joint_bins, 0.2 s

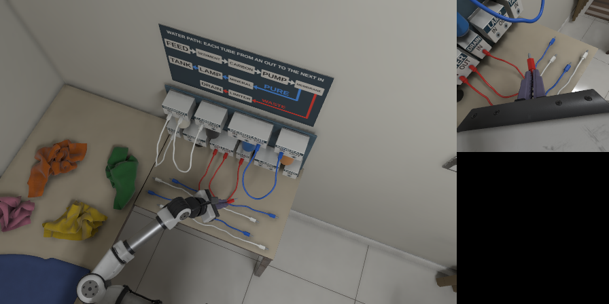R joints -89 95 82 127 67 49 20, 679 34 154, 43 -58 -69, -80 -60 1, 4. Torso joints 546. Base. Camera 302 -85 1535, 39 10 -91, 24 -97 -1

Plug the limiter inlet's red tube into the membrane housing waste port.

127 143 124 126 137 117 95 1 128 128 128 128
